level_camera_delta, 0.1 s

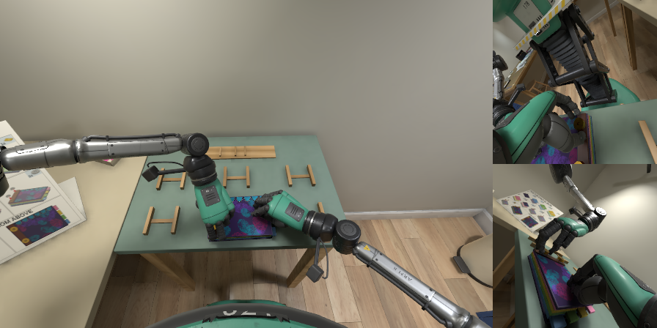R 32 530 265, -55 75 35, -65 -66 38, 0, tips 14 49 121, 23 53 126, 3 53 127, -13 47 122, -27 49 109. L -86 517 223, -1 100 0, -43 -1 90, 32, tips 15 -23 124, 24 -70 125, 6 -69 125, -10 -41 61, -21 -39 55. Base. Head 0 48. Camera 566, 0 77 64, 100 0 0

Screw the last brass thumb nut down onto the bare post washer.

R501511500498500499500t502499501i498491497m501494498r500500500l500500500 L500501502500444499499t499499500i500500500m500500500r500500502l500499502 B500500500 E499500
